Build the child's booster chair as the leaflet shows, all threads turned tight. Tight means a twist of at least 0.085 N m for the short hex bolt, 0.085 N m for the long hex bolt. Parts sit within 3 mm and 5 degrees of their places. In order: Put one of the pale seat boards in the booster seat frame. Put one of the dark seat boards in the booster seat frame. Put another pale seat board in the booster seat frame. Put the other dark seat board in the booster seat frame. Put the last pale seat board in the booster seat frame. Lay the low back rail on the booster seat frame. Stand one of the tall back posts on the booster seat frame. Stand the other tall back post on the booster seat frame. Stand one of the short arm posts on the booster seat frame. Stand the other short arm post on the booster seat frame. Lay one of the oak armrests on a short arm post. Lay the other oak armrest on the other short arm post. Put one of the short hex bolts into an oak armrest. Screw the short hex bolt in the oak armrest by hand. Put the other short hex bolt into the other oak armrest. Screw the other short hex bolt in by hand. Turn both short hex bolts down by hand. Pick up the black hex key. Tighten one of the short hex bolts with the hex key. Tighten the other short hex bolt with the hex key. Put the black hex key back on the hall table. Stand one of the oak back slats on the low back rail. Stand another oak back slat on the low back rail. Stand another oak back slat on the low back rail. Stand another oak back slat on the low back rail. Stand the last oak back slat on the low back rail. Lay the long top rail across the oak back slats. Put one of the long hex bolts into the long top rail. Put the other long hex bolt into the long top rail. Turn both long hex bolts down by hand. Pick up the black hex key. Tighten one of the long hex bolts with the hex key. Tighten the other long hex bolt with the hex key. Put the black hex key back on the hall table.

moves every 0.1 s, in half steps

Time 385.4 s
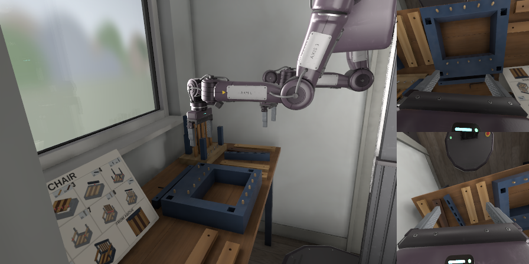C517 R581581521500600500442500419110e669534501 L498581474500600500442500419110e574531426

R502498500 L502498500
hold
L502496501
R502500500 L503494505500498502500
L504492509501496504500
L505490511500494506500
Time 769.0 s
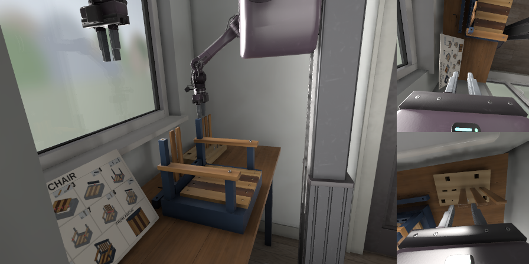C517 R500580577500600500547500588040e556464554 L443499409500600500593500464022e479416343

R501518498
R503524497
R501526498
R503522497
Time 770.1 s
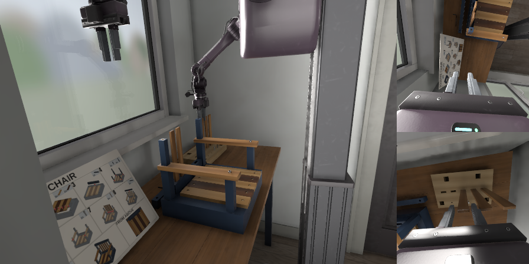C517 R501587577500600500547500588040e553467554 L443499409500600500593500464022e479416343

hold
R501496498
hold
hold
R501498498500502500460
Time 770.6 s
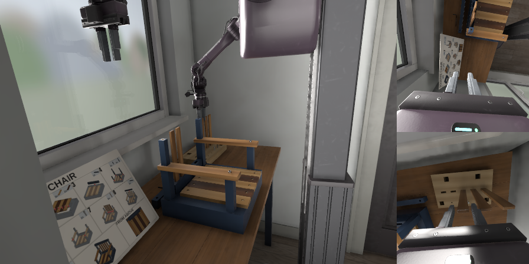C517 R500586577500600500547500588040e553467554 L443499409500600500593500464022e479416343

hold
hold
hold
hold
hold
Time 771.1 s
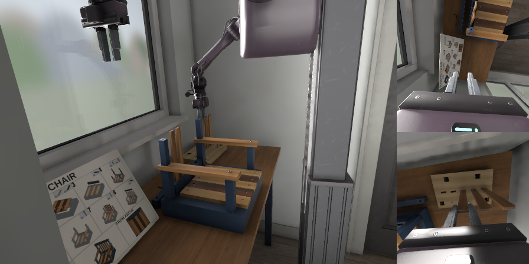C517 R500586578500600500548500588025e553467554 L443499409500600500593500464022e479416343

R501494498
R501480498
R501464498
R503456495
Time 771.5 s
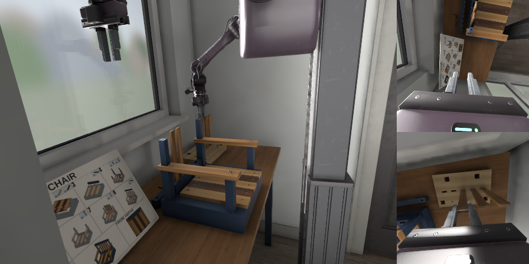C517 R500581578500600500548500588025e555466554 L443499409500600500593500464022e479416343

R502454493
R497450478
R489450457500498500500e507478502
R480460429
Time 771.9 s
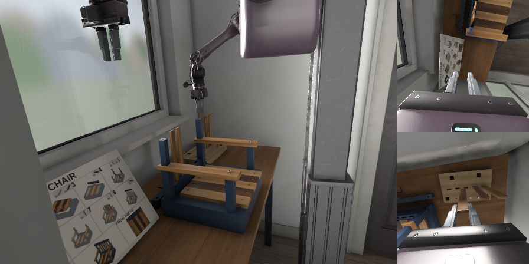C517 R498571571499600500547500588025e560461555 L443499409500600500593500464022e479416343

R474472407
R472480400
R470480398500498500500
R472480398
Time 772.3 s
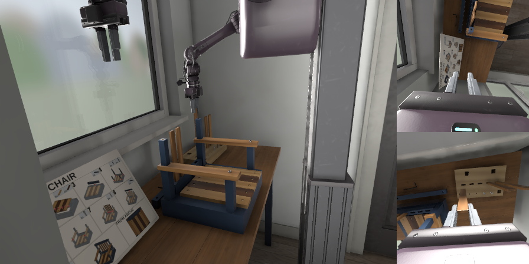C517 R491567550499600501546500589025e557460555 L443499409500600500593500464022e479416344

R474478399500498500500
R472478400e448492491
R472478400500498498500
R472478398
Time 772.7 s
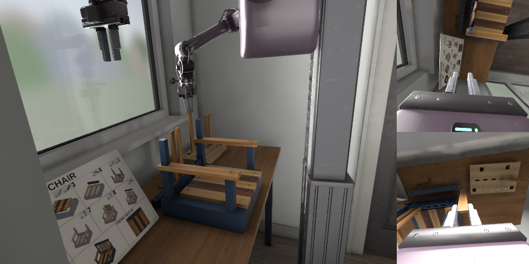C517 R485562528500600501545500589025e547459553 L443499409500600500593500464022e479416344

R474480397498498500500
R478478398
R484478397500498500500e433494472
R490480395e430494466
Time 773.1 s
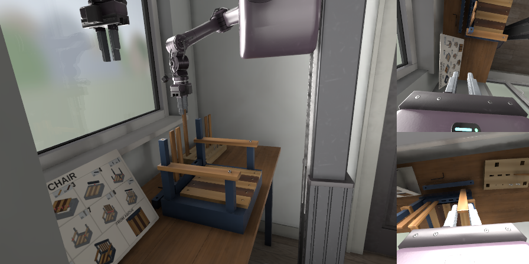C517 R480558508500600500544500590025e534459548 L443499409500600500593500464022e479416344

R494478396500498500500e433496463
R500478395
R505482398500498500500
R510494409
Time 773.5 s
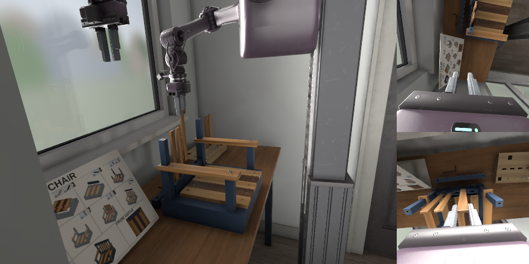C517 R479554482500600501543500590025e520458540 L443499409500600500593500464022e479416344

R512508425
R508526457498498500500
R503534487
R502524501
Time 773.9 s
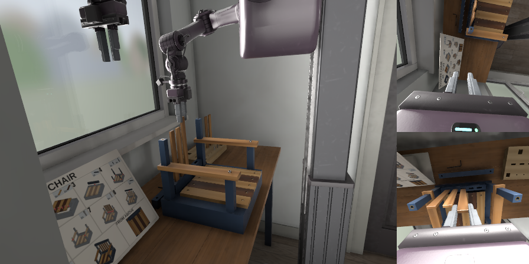C517 R480560474500600500542500591025e513462534 L443499409500600501593500464022e479416343

R502508501
hold
hold
hold
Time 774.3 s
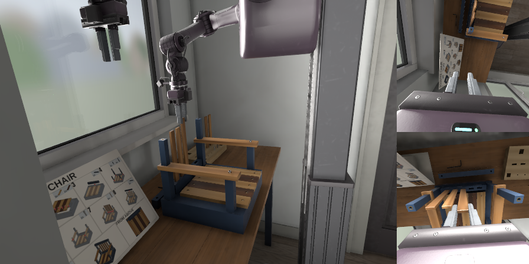C517 R480560474500600500542500591025e513463534 L443499409500600500593500464022e479416343

hold
R502498501
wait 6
R502500501
hold
hold
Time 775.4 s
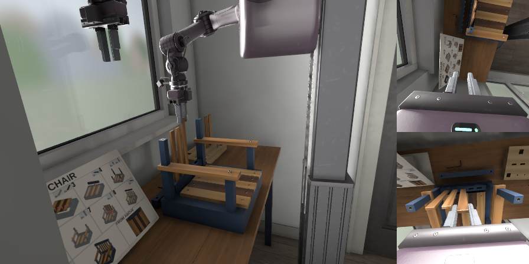C517 R480560474500600500542500591025e513463534 L443499409500600500593500464022e479416343

R504504501500502502500
R504508501
R504508501
R502508500
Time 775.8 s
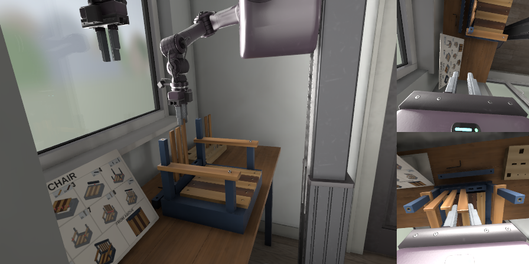C517 R480562475499600500543500590025e514464534 L443499409500600500593500464022e479416343

R502510500
R502510501
R502508501
R502508500
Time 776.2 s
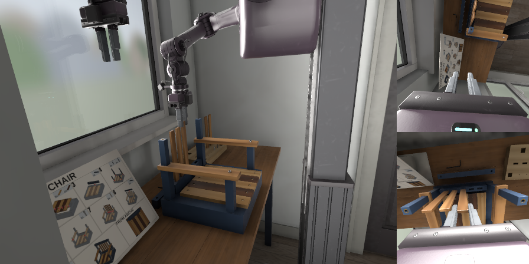C517 R480564475499600500543501590025e514465534 L443499409500600500593500464022e479416343

R502508500
R502508500
R502508500e495498495
R502508500
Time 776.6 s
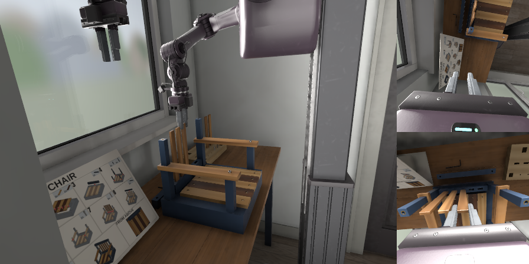C517 R480566475499600500543500590025e513466533 L443499409500600500593500464022e479416343

R502508501
R502506501
hold
hold
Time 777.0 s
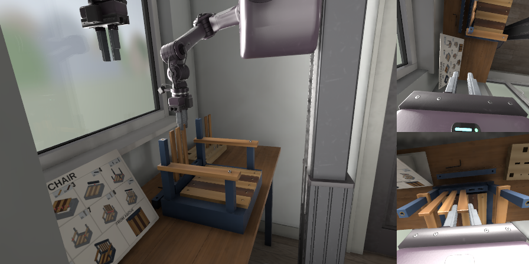C517 R480567475499600500543500590025e513466533 L443499409500600501593500464022e479416344

hold
R502500501 L502496501
hold
hold
R502500500
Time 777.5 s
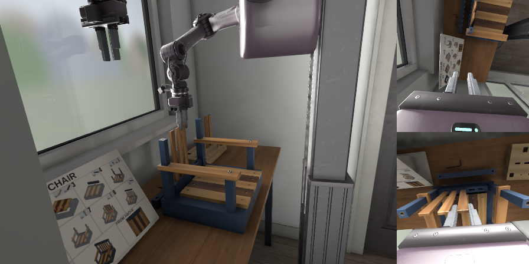C517 R480567475499600500543501590025e513466533 L443499409500600500593500464022e479416344

R502498500 L504494499
hold
hold
hold
R502498501500500500510
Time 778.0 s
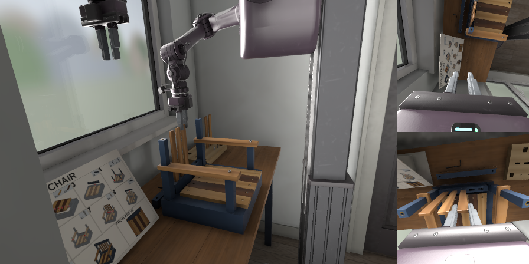C517 R480567475499600500543500590025e513466533 L443498409500600500593500464022e479416343

R502498501500500500509
hold
hold
hold
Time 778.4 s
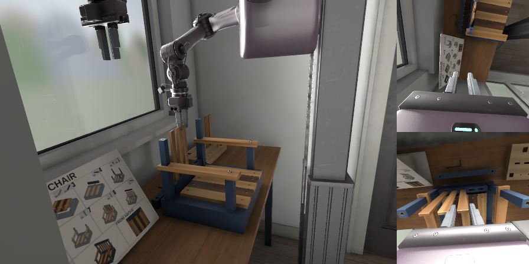C517 R480567475499600500543500590033e513466533 L443498409500600500593500464022e479416343

R504500499
R504498499
R504484499
R502468501
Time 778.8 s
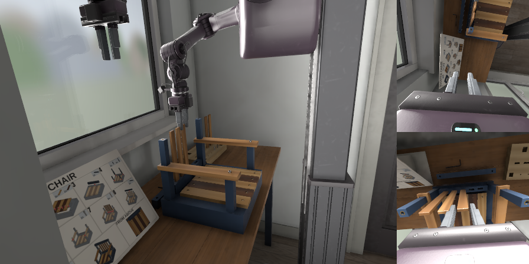C517 R480566475499600500543500590034e513465533 L443498409500600500593500464022e479416343

R505456511
R508452525
R514470554
R522496585500502500500
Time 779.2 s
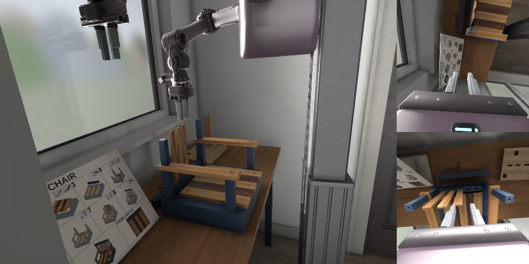C517 R481557479499600500543501590034e519460539 L443498409500600501593500464022e479416343

R526508601
R525510605e575492545
R524510603
R524508601502502500500
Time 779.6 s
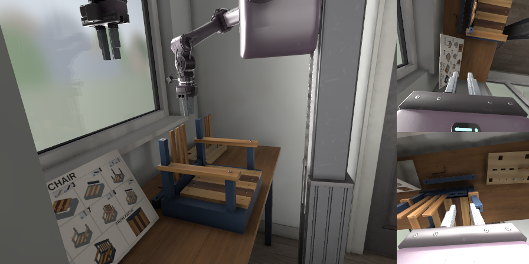C517 R487560504499600500544501590034e537459549 L443498409500600500593500464022e479416343

R523510599
R523510599
R526510601500502500500 L501500498
R524508601
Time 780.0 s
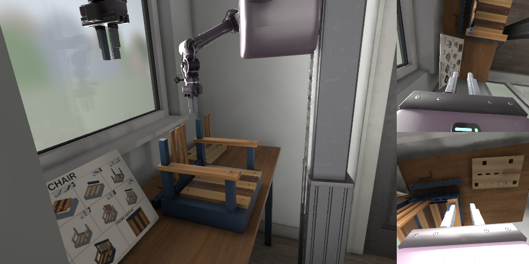C517 R492562526500600500545500589034e553460554 L443498409500600500593500464022e479416343

R524508601e543496506
R523510599502502500500
R523510599
R523510599
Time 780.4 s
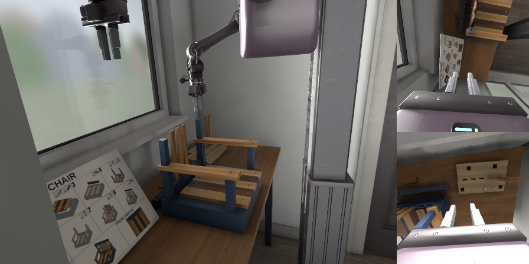C517 R497564549500600500546500589034e563460555 L443498409500600500593500464022e479416344

R523508599500502500500
R525508599
R523508599
R523510597502502500500
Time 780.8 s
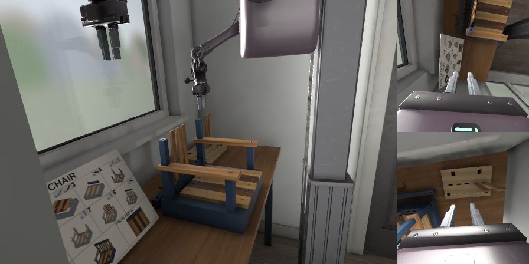C517 R502567569500600500547500588034e565461555 L443498409500600500593500464022e479416344

R521516590
R517526576e462506497
R511534545
R504534516
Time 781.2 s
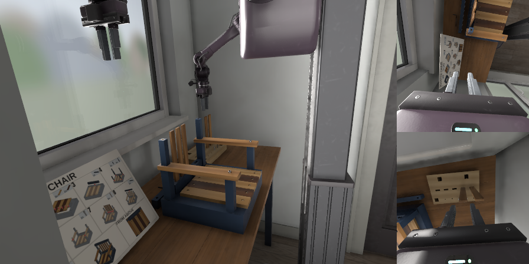C517 R506573589500600500547500588034e560462555 L443499409500600500593500464022e479416343

R504522499
R503506495
hold
hold
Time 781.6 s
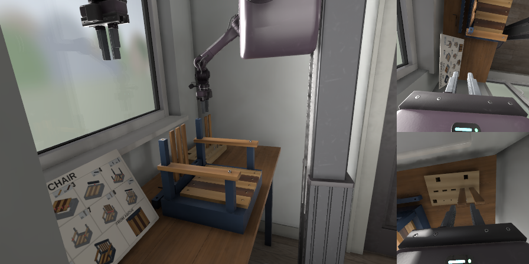C517 R506576589500600500547500588034e558464555 L443498409500600500593500464022e479416343

hold
hold
R501496496
R501494496
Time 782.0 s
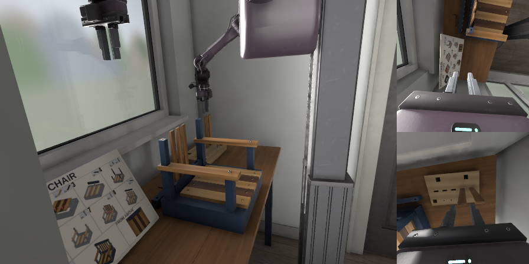C517 R506576589500600500547500588034e558463555 L443498409500600500593500464022e479416343

hold
hold
hold
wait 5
R503502495500500500506
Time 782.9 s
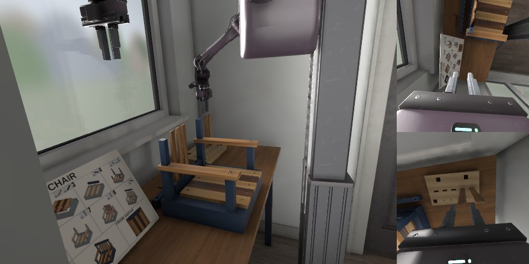C517 R506576589500600500547500588034e558463555 L443498409500600500593500464022e479416343

R503508495
R501510496
R501512496
R501512496500500502500
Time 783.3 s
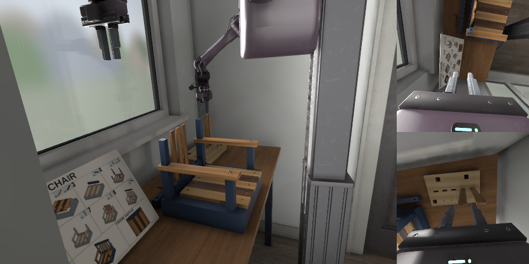C517 R506578589500600500548500588040e557464555 L443498409500600500593500464022e479416343

R501514498
R503520497
R503524497
R501524498
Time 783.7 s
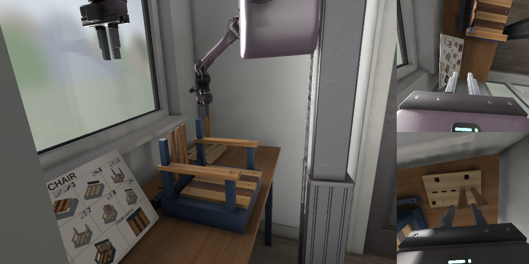C517 R507583588500600500548500588040e556467554 L443498409500600500593500464022e479416343

R500520498
R501512496
hold
R503496497
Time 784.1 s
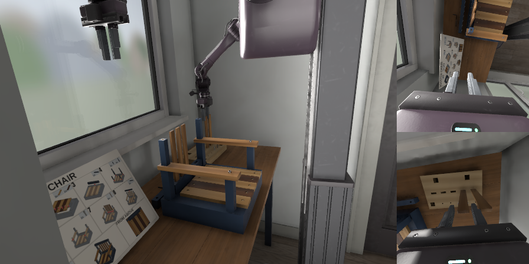C517 R506587588500600500548500588040e554468554 L443499409500600500593500464022e479416343

hold
hold
hold
R501498498500500500460
hold
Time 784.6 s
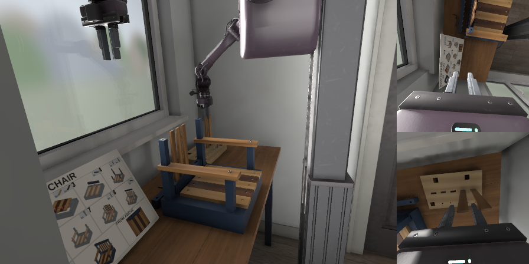C517 R506587588500600500548500588040e554468554 L443498409500600500593500464022e479416343

hold
hold
hold
hold
